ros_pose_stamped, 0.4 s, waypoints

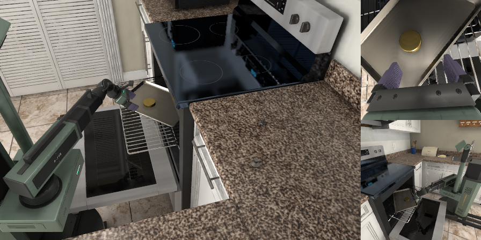R 349 572 58, 70 19 -69, 26 -97 0, 94. Base. Camera 597 -641 1054, 0 73 -68, 100 0 0
pose: {position: {x: 0.3486, y: 0.5719, z: 0.0582}, orientation: {x: -0.911, y: -0.120, z: -0.390, w: 0.051}}
gripper: {position: 0.0940}
base: {forward: 0.0000, left: 0.0000, turn_left: 0.000}

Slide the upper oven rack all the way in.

pose: {position: {x: 0.2554, y: 0.5121, z: 0.0474}, orientation: {x: -0.927, y: -0.124, z: -0.351, w: 0.043}}
base: {forward: -0.0001, left: 0.0000, turn_left: 0.000}
